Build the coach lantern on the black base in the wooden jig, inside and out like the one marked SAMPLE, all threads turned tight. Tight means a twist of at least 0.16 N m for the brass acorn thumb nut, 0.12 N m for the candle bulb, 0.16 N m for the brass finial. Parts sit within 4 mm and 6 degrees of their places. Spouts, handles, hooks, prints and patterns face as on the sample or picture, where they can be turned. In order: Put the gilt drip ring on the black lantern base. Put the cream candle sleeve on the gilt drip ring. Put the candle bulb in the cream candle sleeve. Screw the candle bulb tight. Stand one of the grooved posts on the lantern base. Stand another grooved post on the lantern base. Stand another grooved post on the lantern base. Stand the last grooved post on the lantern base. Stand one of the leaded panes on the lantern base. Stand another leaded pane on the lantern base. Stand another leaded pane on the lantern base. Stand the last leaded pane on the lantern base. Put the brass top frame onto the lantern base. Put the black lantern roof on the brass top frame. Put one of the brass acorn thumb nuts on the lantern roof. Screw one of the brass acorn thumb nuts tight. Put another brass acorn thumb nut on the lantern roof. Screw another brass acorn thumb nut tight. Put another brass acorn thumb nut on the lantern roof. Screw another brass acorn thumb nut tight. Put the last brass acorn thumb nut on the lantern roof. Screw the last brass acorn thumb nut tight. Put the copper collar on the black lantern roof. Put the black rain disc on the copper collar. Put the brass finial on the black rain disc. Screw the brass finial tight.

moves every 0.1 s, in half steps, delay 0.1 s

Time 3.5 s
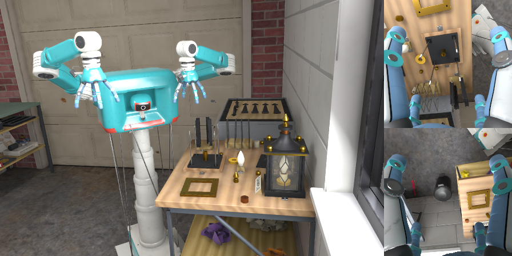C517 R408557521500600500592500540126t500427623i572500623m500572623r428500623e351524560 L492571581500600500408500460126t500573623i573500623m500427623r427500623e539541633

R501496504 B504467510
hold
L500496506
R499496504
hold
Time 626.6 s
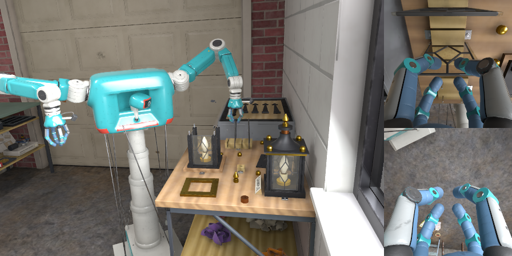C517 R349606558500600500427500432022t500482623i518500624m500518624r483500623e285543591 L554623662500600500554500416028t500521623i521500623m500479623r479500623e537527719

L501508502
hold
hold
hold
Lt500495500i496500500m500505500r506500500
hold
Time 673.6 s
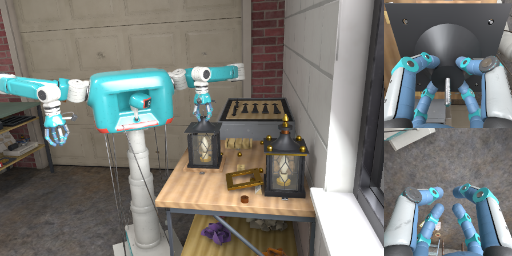C517 R349606558500600500427500432022t500482623i518500624m500518624r483500623e285543591 L507601606500600500416500445035t500523622i524500622m500475622r475500622e554555660

hold
hold
L499484503
L499474503
L501468502
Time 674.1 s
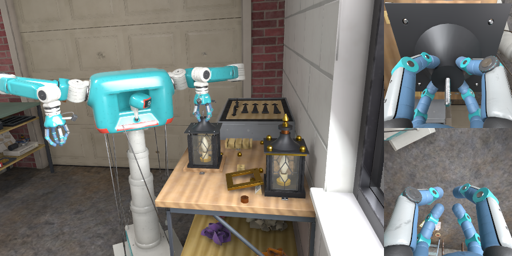C517 R349606558500600500427500432022t500482623i518500624m500518624r483500623e285543591 L507601606500600500416500445035t500523622i524500622m500475622r475500622e554555660

L500464500
L498456494
L495450487
L490456472
L489470457
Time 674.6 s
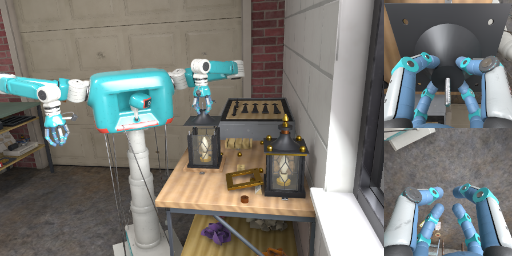C517 R349606558500600500427500432022t500482623i518500624m500518624r483500623e285543591 L506591604500600500416500445035t500523622i524500622m500475622r475500622e553551658

L484492438
L480506420
L477514406
L475518401
L474520397
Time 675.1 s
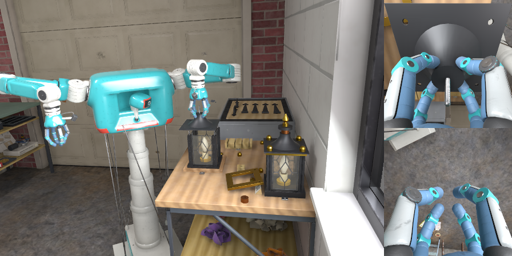C517 R349606558500600500427500432022t500482623i518500624m500518624r483500623e285543591 L502591583500600501416500445035t500523622i524500622m500475622r475500622e546553641

L474518399
L478518410
L481520424
L484524438
L486532448
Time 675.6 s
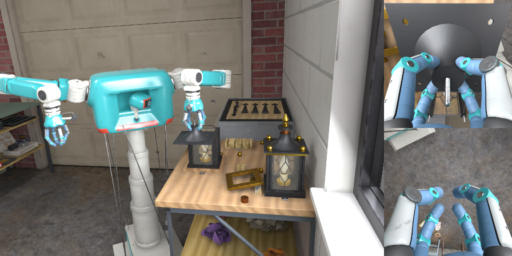C517 R349606558500600500427500432022t500482623i518500624m500518624r483500623e285543591 L496598559500600501416501445035t500523622i524500622m500475622r475500622e532557622

L489540457
L492550467
L494556479
L496564489
L497580497
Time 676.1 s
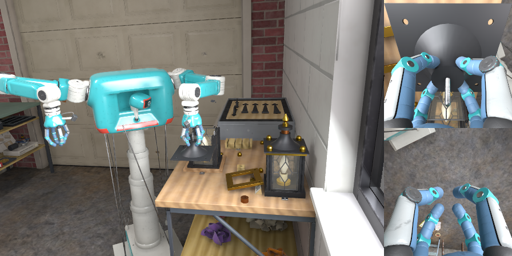C517 R349606558500600500427500432022t500482623i518500624m500518624r483500623e285543591 L493612549500600501416500445035t500523622i524500622m500475622r475500622e523563615

L500594500
L499602503
L499598503
L499582503
L501560502
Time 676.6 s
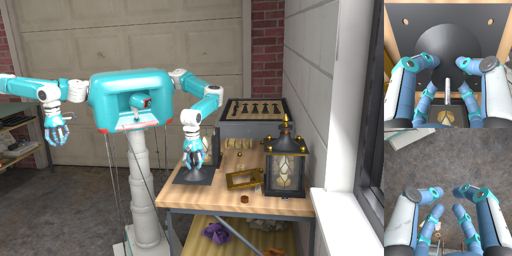C517 R349606558500600500427500432022t500482623i518500624m500518624r483500623e285543591 L493639549500600501416500445035t500523622i523500622m500475622r475500622e521576615

L499538503
L499520503
L499512503
L499510503
L499504503
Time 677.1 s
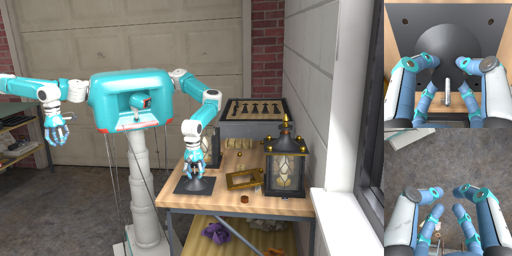C517 R349606558500600500427500432022t500482623i518500624m500518624r483500623e285543591 L493648549500600500416500445035t500523622i524500622m500475622r475500622e519582616

hold
hold
L501496502t500479489i470500482m500530483r530500483
Lt500493497i489500496m500511496r511500496
Lt500501500i501500500m500499500r499500500
Lt500502500i502500500m500498500r498500500
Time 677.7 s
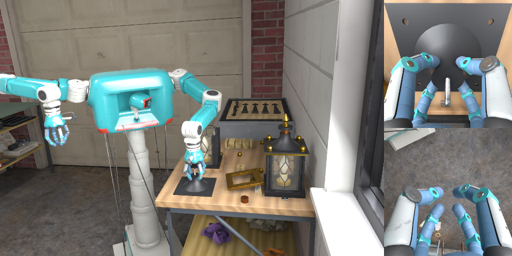C517 R349606558500600500427500432022t500482623i518500624m500518624r483500623e285543591 L493649549500600500416500445036t500524622i524500623m500474622r474500622e519582616

Lt500503500i503500500m500497500r497500500
Lt500503500i503500500m500497500r497500500
Lt500513500i513500500m500488500r488500500
Lt500520500i520500500m500480500r480500500
Lt500523500i523500500m500478500r478500500
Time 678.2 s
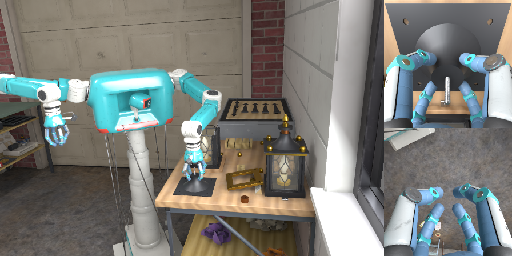C517 R349606558500600500427500432022t500482623i518500624m500518624r483500623e285543591 L493649549500600500416500445054t500533623i533500623m500466623r466500623e519582616

Lm500485500
Lt500508500m500492500
hold
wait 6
L498494501
L498482501
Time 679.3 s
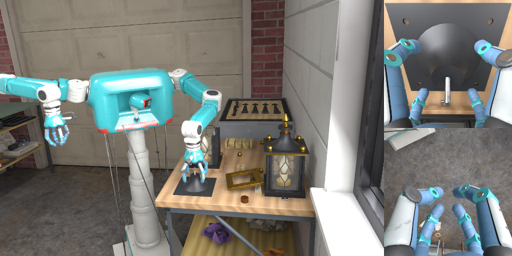C517 R349606558500600500427500432022t500482623i518500624m500518624r483500623e285543591 L493649549500600500416500445091t500552623i552500623m500448623r448500623e519582616

L500466500
L503452501
L505446502499498498500
L514446503499496496500
L522452503498494494500
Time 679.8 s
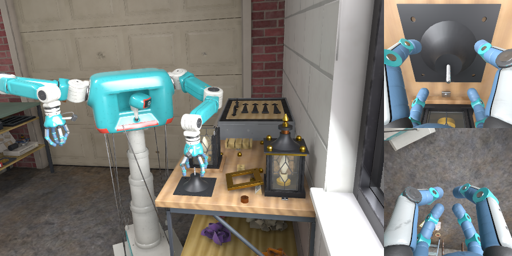C517 R349606558500600500427500432022t500482623i518500624m500518624r483500623e285543591 L494640549501600500417501445091t500552623i552500623m500448623r448500623e521578616

L536464504500494494500
L544480505500494494500
L557498505498494494500
L568512505498494494500
L583522506497494492500
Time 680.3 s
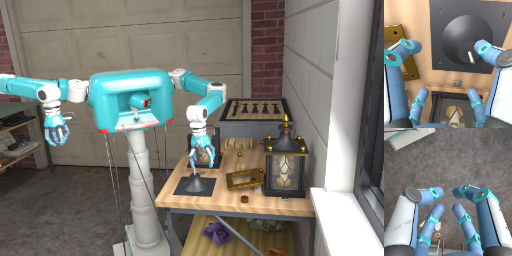C517 R349606558500600500427500432022t500482623i518500624m500518624r483500623e285543591 L504633549506600499420504440091t500552623i552500623m500448623r448500623e526573618

L592528507497494492500
L599530509498494494500
L601532508498494494500
L594530509497494492500
L584528508497494492500
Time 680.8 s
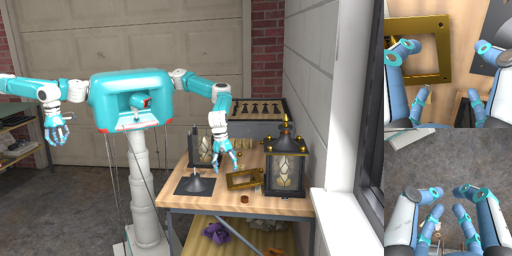C517 R349606558500600500427500432022t500482623i518500624m500518624r483500623e285543591 L529641551512599498424507436091t500552623i552500623m500448623r448500623e531576623

L566520506498496494500
L544512503499496496500
L520504501
hold
hold
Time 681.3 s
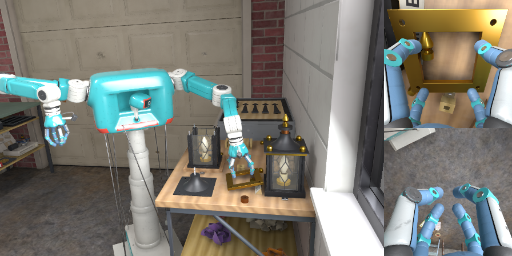C517 R349606558500600500427500432022t500482623i518500624m500518624r483500623e285543591 L544647552516599497427510432091t500552623i552500623m500448623r448500623e532578624

hold
hold
L501512502t500502500i502500500m500498500r498500500
L503526503
L505532502
L504530501
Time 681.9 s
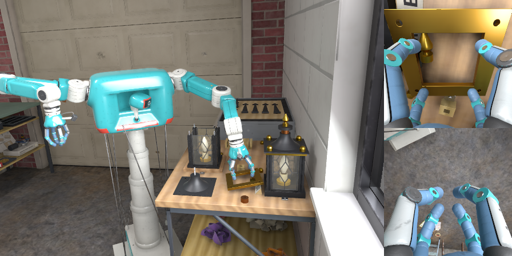C517 R349606558500600500427500432022t500482623i518500624m500518624r483500623e285543591 L545650552516599497427510432094t500554623i553500623m500447623r446500623e531580624

L503524501
L501516502498500501500
hold
hold
L500496500
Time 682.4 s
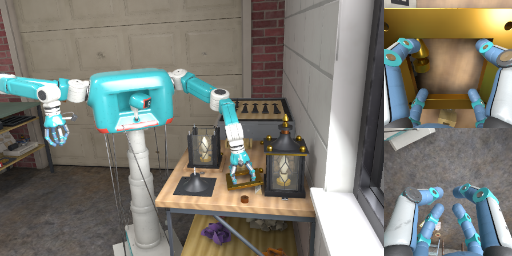C517 R349606558500600500427500432022t500482623i518500624m500518624r483500623e285543591 L546656552516599496427509432095t500554623i554500623m500446623r446500623e529583623

hold
hold
hold
Lt500508500i508500500m500492500r493500500
hold
Lt500508500i507500500m500492500r493500500
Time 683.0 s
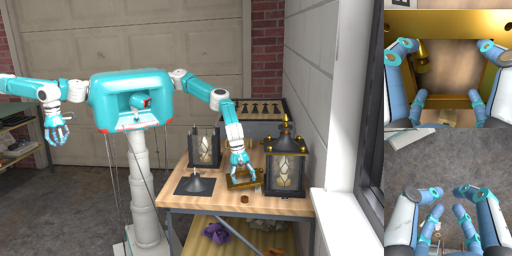C517 R349606558500600500427500432022t500482623i518500624m500518624r483500623e285543591 L546656552516599496427509432101t500557623i557500623m500443623r443500623e529583623

Lt500509499i509500499m500491499r493500500
Lt500511499i511500498m500488498r491500499
Lt500513497i514500497m500485496r489500498
Lt500516496i517500495m500483495r485500496
Lt500520494r483500495
Lt500522492
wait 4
L501500502
hold
Lt500509500i509500499m500490498r491500499
Lt500507500i511500498m500486497r489500498
Lt500506500i514500497m500483496r487500497
L499500503t500510499i517500495m500483495r483500496
L499490503t500512498r483500495
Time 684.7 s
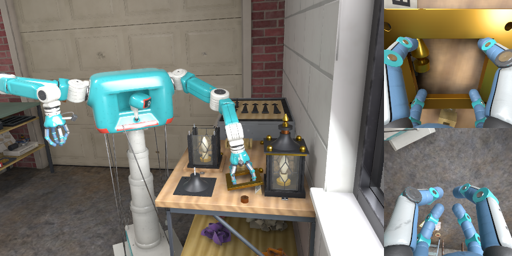C517 R349606558500600500427500432022t500482623i518500624m500518624r483500623e285543591 L546656552516599496427509432101t500557624i557500624m500443624r443500624e529583623

L496480501t500515496
L496466499
L492462503
L493464505
L497470503
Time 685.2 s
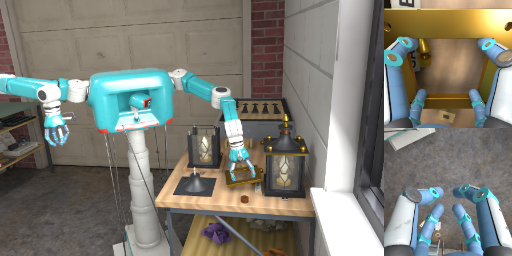C517 R349606558500600500427500432022t500482623i518500624m500518624r483500623e285543591 L545651552516599496427509432101t500557624i557500624m500443624r443500624e531580625

L498480501
L498490501
hold
hold
L495478504
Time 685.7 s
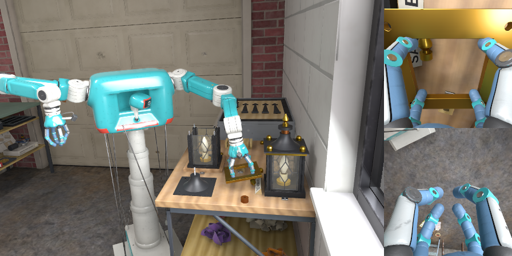C517 R349606558500600500427500432022t500482623i518500624m500518624r483500623e285543591 L544647552516599496427509432101t500557624i557500624m500443624r443500624e532578625

L489460506
L486438509501502502500
L483426512501504504500
L484418510501504504500
L484420510501504504500
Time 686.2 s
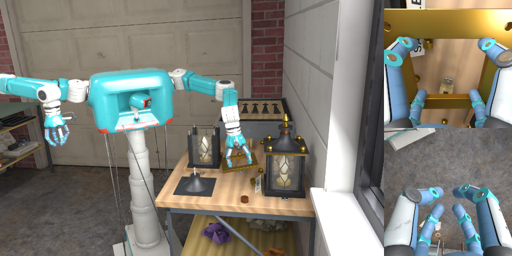C517 R349606558500600500427500432022t500482623i518500624m500518624r483500623e285543591 L541634554514599496425508434101t500557624i557500624m500443624r443500624e536572628

L488418508501502504500
L491418510501502504500
L491424512501504504500
L488430515501504504500
L485440522501504504500
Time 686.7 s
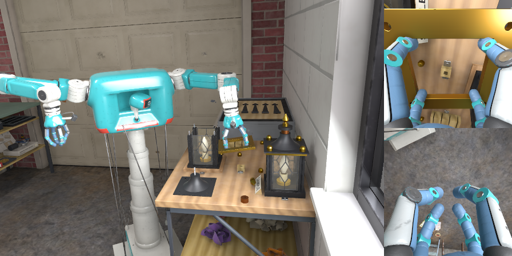C517 R349606558500600500427500432022t500482623i518500624m500518624r483500623e285543591 L538615556511599497423506436101t500557624i557500624m500443624r443500624e539562630

L481446530
L476458539501504504500
L471466544
L468476552501504504500
L462484560
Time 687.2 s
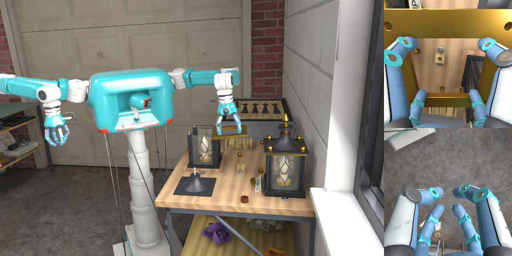C517 R349606558500600500427500432022t500482623i518500624m500518624r483500623e285543591 L532604565508600498421505439102t500557624i557500624m500443624r443500624e544557637

L460490565501504504500
L458494566501504504500
L456496567501502504500
L457496569501502504500
L459496568501504504500
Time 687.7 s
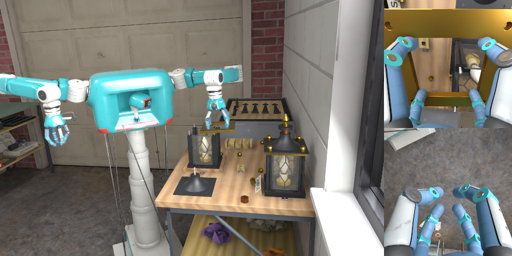C517 R349606558500600500427500432022t500482623i518500624m500518624r483500623e285543591 L521603583505600498419503441102t500557624i557500624m500443624r443500624e550555648

L459496568501504504500
L456496567501504504500
L457496564501504504500
L461502558501504504500
L471510549501502504500
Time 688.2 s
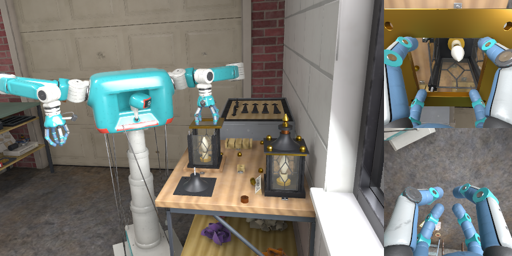C517 R349606558500600500427500432022t500482623i518500624m500518624r483500623e285543591 L510603600502600499417501445102t500557624i557500624m500443624r443500624e554554658

L482518532503502503500
L492520513501502504500
L497514503501502502500
hold
hold
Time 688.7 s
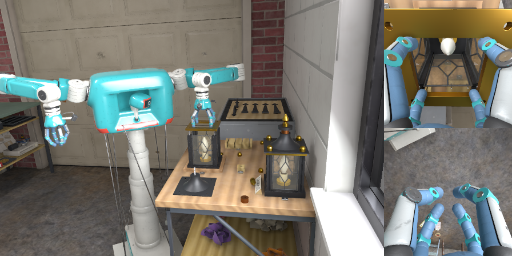C517 R349606558500600500427500432022t500482623i518500624m500518624r483500623e285543591 L507608606499600500416500446102t500557624i557500624m500443624r443500624e555555661

hold
L499498503
L499502504501500497500
L499506504
L499506503
L499508503
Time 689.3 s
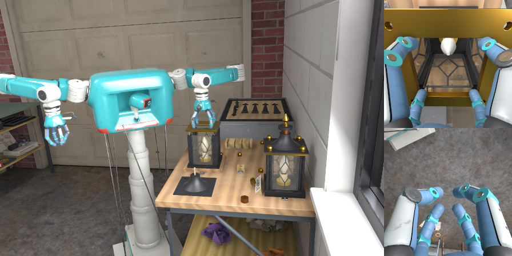C517 R349606558500600500427500432022t500482623i518500624m500518624r483500623e285543591 L507609606501600501416501446102t500557624i557500624m500443624r443500624e555556660

L499506503
L500502500
L500498500
hold
hold
L499502503
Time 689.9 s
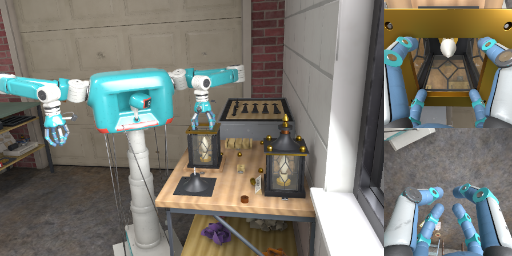C517 R349606558500600500427500432022t500482623i518500624m500518624r483500623e285543591 L507611606501600501416501446102t500557624i557500624m500443624r443500624e555557660

L499508503
L499510503
L501508502
hold
L498498501
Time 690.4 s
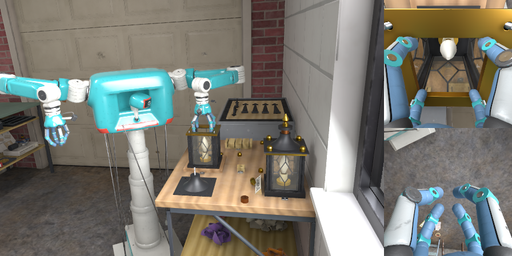C517 R349606558500600500427500432022t500482623i518500624m500518624r483500623e285543591 L507614606501600501416501446102t500557624i557500624m500443624r443500624e555558660

L498496501
hold
Lt500500499i499500499m500501499r502500499
Lt500490499i491500499m500509499r509500499
Lt500489499i490500499m500510499r510500499
L501498502t500490500i489500500m500511500r512500500
Lt500494500i488500500m500512500r512500500
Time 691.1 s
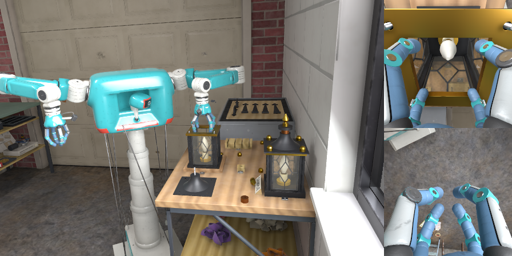C517 R349606558500600500427500432022t500482623i518500624m500518624r483500623e285543591 L507614606501600501416501446088t500550623i551500623m500449623r449500623e555558660

Lt500496500i488500500m500512500r512500500
Lt500496500i490500500m500510500r505500500
Lt500494500i495500500m500505500r505500500
Li497500500m500503500r504500500
Lt500495500
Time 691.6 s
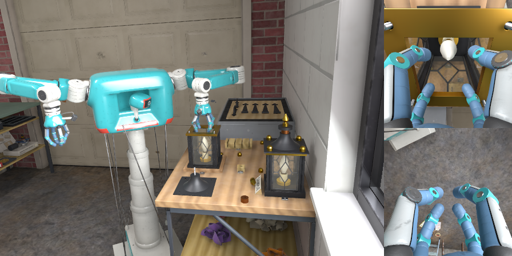C517 R349606558500600500427500432022t500482623i518500624m500518624r483500623e285543591 L507614606501600501416501446066t500542623i537500623m500463623r461500623e555558660

Lt500499500r501500500
Lt500488497i482500495m500518495r516500495
Lt500497500i499500500m500501500r501500500
Lt500491498i490500497m500510497r511500497
Lt500504501i508500502m500492502r493500502
